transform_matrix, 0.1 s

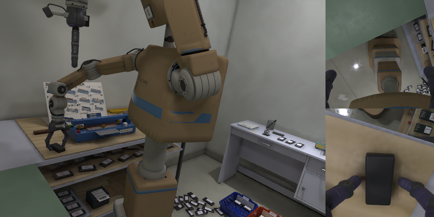R 397 -383 29, 0 0 -100, 81 59 0, 55, tips 0 -36 146, 0 36 147. L 340 59 527, 0 0 -100, 0 -100 0, 126, tips 0 75 146, 0 -74 147. Base. Camera 352 809 600, -39 -89 -25, -92 36 15
right matrix: -0.588 0.809 -0.005 0.397 0.809 0.588 -0.001 -0.383 0.002 -0.005 -1.000 0.029; gripper: 0.055; thumb: 0.000 -0.036 0.146; index: 0.000 0.036 0.147
left matrix: 1.000 0.000 -0.002 0.340 0.000 -1.000 0.002 0.059 -0.002 -0.002 -1.000 0.527; gripper: 0.126; thumb: 0.000 0.075 0.146; index: 0.000 -0.074 0.147
base: 0.000 0.000 0.000

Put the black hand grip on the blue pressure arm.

right matrix: -0.588 0.809 -0.004 0.397 0.809 0.588 -0.001 -0.383 0.002 -0.004 -1.000 0.029; gripper: 0.046; thumb: 0.000 -0.031 0.146; index: 0.000 0.031 0.147
